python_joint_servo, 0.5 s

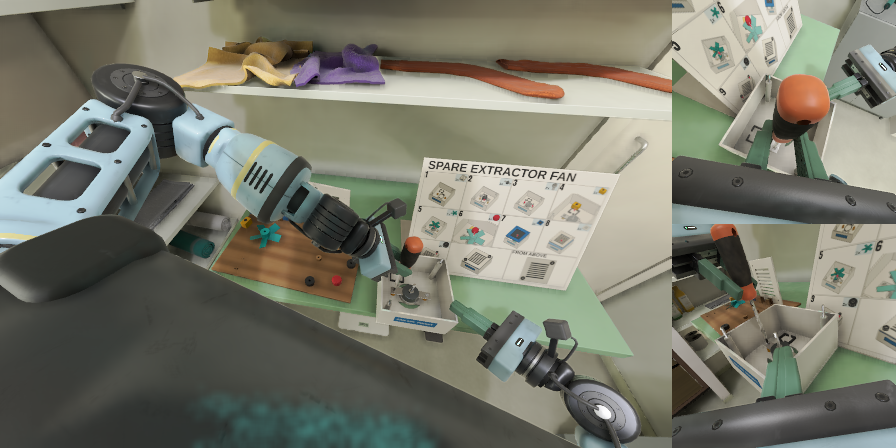R joints 3 24 -6 123 -102 53 -53, 388 -125 950, 48 84 -25, 87 -49 0, 0. L joints 115 34 -120 127 -140 30 -120, 405 8 1009, 34 -64 -69, -89 -46 -1, 26. Torso joints 495. Base. Camera 114 32 1418, 61 27 -74, 41 -91 0
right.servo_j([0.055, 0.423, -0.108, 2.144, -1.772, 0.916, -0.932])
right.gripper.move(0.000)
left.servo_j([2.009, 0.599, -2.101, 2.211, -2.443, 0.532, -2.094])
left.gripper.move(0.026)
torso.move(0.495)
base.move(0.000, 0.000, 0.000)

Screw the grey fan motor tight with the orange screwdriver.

right.servo_j([0.059, 0.425, -0.112, 2.138, -1.781, 0.922, -0.926])
left.servo_j([1.903, 0.560, -1.962, 2.291, -2.557, 0.906, -1.811])
left.gripper.move(0.000)
